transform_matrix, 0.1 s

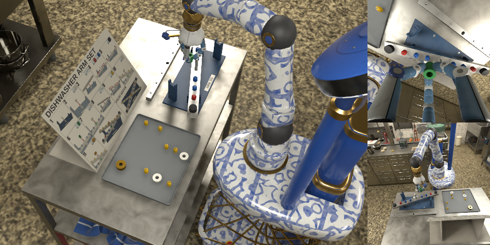R 428 -193 192, 1 1 -100, 3 -100 -1, 17, tips 0 -15 146, 15 9 146, -15 8 146. Base. Camera 82 837 1360, 18 -53 -83, -93 -37 3
matrix: 0.999 0.031 0.006 0.428 0.031 -0.999 0.010 -0.193 0.006 -0.010 -1.000 0.192; gripper: 0.017; thumb: 0.000 -0.015 0.146; index: 0.015 0.009 0.146; middle: -0.015 0.008 0.146
base: 0.000 0.000 0.000

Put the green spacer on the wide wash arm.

matrix: 1.000 0.031 0.003 0.423 0.031 -1.000 0.004 -0.240 0.003 -0.004 -1.000 0.201; gripper: 0.003; thumb: 0.000 -0.004 0.140; index: 0.000 0.000 0.137; middle: 0.000 0.000 0.137
